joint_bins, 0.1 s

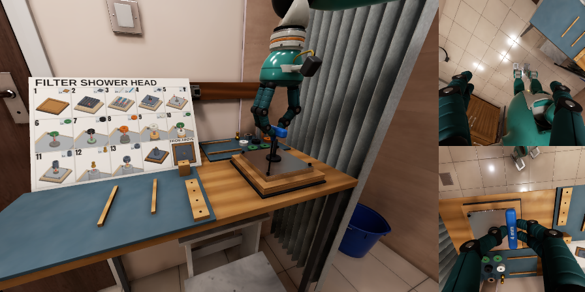R joints -38 97 49 129 98 -82 -21, 279 -413 158, 1 2 -100, 57 82 2, 10, tips 0 -14 145, 12 13 146, -12 14 146. L joints 123 76 -67 115 -54 104 -17, 342 184 389, 0 0 -100, 0 -100 0, 126, tips 0 75 145, 12 -74 147, -12 -74 147. Torso joints 465. Base. Head -52 22. Camera 165 -73 251, 58 -73 -37, -78 -62 0

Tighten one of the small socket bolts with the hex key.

124 130 130 128 128 130 85 0 128 128 128 128 128 128 128 128 128 127 128 128 128 128 128 128 255 128 128 128 128 128 128 128 128 128 128 128 128 128 128 128
